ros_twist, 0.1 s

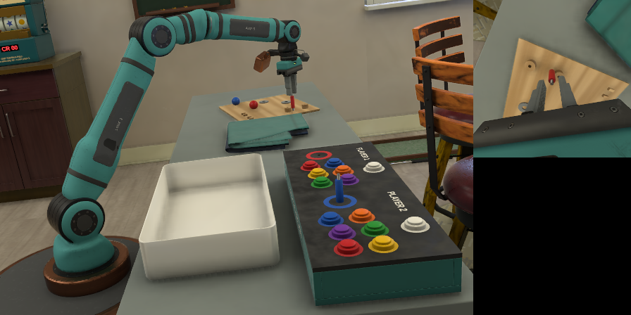R 861 413 827, 0 0 -100, -73 -69 0, 25. Base. Camera 393 -1473 1238, 11 94 -32, 98 -16 -12

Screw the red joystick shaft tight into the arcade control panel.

twist: {linear: {x: -0.001, y: -0.003, z: -0.060}, angular: {x: 0.00, y: 0.00, z: 0.00}}
gripper: {position: 0.025}
cmd_vel: {linear: {x: 0.000, y: 0.000}, angular: {z: 0.00}}
